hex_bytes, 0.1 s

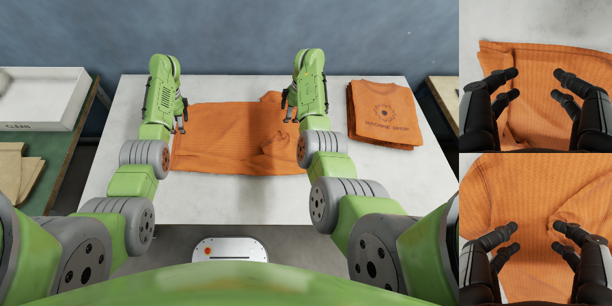R 247 708 547, 0 100 1, 0 1 -100, 51, tips 18 -33 146, 18 34 146, -18 33 146, -18 -33 146. L -197 709 488, 0 99 -14, 1 14 99, 51, tips 18 33 147, 18 -33 147, -18 -33 147, -18 33 147. Base. Head 0 63. Camera 813, 0 89 45, 100 0 0

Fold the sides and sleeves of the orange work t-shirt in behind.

8008008008008008009928008008008008008008008008008008008008008008008008008009858008008008008008008008008008008008008C87B2800800800
